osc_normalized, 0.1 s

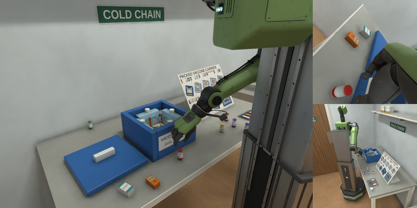R 169 -198 95, 16 -31 -94, 90 44 1, 20, tips 15 22 124, 15 72 126, 6 43 74, -10 40 66. Base. Camera 359 452 548, -13 -91 -39, -99 16 -4

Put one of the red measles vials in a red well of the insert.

[0.000, -0.001, -0.039, 0.000, 0.000, 0.000, 0.58, 0.000, 0.000, 0.000, 0.000, 0.000, 0.000, 0.000, 0.000, 0.000, 0.000, 0.000, 0.000, 0.000, 0.000, 0.000]
